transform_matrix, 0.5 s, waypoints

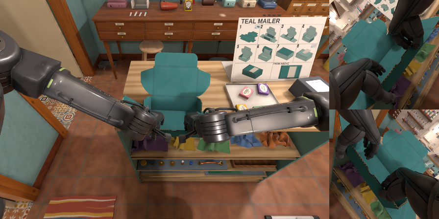R 434 -90 884, 0 0 -100, 98 21 0, 0, tips 13 33 104, 17 46 105, 3 42 105, -11 39 102, -23 40 92. L 441 25 885, 0 0 -100, -95 30 0, 58, tips 12 -3 105, 18 -74 105, 3 -74 105, -11 -76 102, -23 -75 92. Base. Head 0 50. Camera 131 -1 1377, 64 0 -77, 0 -100 0
right matrix: -0.212 0.977 0.003 0.434 0.977 0.212 0.002 -0.090 0.001 0.003 -1.000 0.884; gripper: 0.000; thumb: 0.013 0.033 0.104; index: 0.017 0.046 0.105; middle: 0.003 0.042 0.105; ring: -0.011 0.039 0.102; little: -0.023 0.040 0.092
left matrix: -0.304 -0.953 0.002 0.441 -0.953 0.304 0.003 0.025 -0.004 -0.001 -1.000 0.885; gripper: 0.058; thumb: 0.012 -0.003 0.105; index: 0.018 -0.074 0.105; middle: 0.003 -0.074 0.105; ring: -0.011 -0.076 0.102; little: -0.023 -0.075 0.092
base: 0.000 0.000 0.000
head: -0.001 0.872

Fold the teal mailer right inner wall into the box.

right matrix: -0.213 0.977 0.002 0.434 0.977 0.213 0.002 -0.090 0.001 0.003 -1.000 0.884; thumb: 0.012 0.046 0.100; index: 0.017 0.038 0.102; middle: 0.003 0.038 0.103; little: -0.023 0.041 0.092
left matrix: -0.395 -0.919 -0.007 0.451 -0.919 0.395 0.003 0.022 0.000 0.007 -1.000 0.929; gripper: 0.071; thumb: 0.012 0.002 0.105; index: 0.018 -0.081 0.105; middle: 0.003 -0.081 0.105; ring: -0.011 -0.081 0.102; little: -0.023 -0.082 0.089
